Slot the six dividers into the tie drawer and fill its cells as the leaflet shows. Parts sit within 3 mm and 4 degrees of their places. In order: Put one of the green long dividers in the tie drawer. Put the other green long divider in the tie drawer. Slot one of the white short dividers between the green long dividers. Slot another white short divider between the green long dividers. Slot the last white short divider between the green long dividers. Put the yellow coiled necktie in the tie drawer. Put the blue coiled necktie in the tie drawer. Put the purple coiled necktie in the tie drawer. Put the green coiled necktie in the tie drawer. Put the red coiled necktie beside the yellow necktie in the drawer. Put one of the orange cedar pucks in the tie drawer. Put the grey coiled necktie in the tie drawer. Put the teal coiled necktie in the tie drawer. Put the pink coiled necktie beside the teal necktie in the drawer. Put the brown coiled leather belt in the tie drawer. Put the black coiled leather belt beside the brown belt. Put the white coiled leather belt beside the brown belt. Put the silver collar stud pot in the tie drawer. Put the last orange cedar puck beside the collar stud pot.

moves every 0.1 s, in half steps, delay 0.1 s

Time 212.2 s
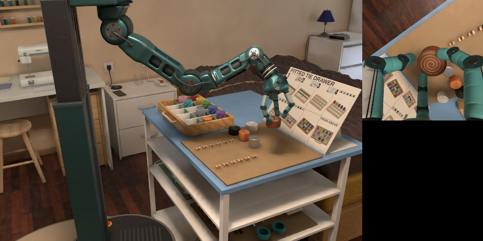C523 R583629560514598489423518562044t500479649i531518653m471517653e501604582

R414522599501488502500
R414522601501488502500
R416522601500488502500
R416522601500488502500
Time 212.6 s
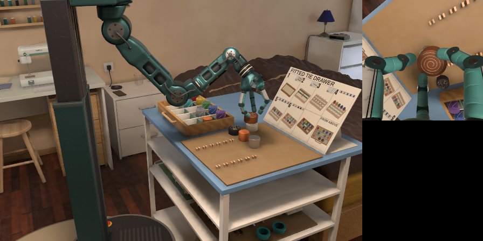C523 R565633581515598490418518554044t500479649i531518653m471517653e487618591

R414522601501488502500
R414524601501488502500
R414524601501490502500
R416522601501488502500
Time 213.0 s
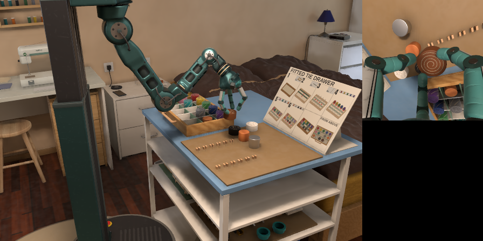C523 R547637603516598492414518547044t500479649i531518653m471517653e473626599

R415522603500488502500
R415522603500488502500
R415522603501488502500
R416524601501488502500
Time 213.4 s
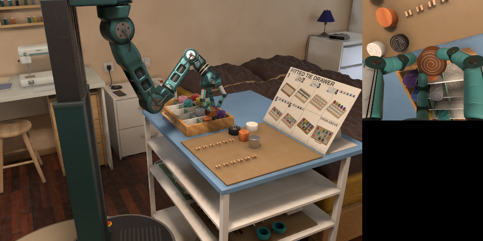C523 R528642624517598493410518539044t500479649i531518653m471517653e460630605

R416526599501488502500
R422528592501490502500
R431532582500490500500
R448536562500492500500
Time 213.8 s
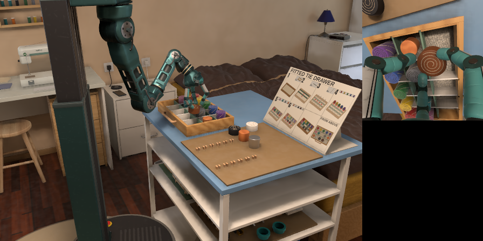C523 R510647645517598494407518531044t500479649i531518653m471517653e452631609

R468536540501494502500
R485524519
hold
hold
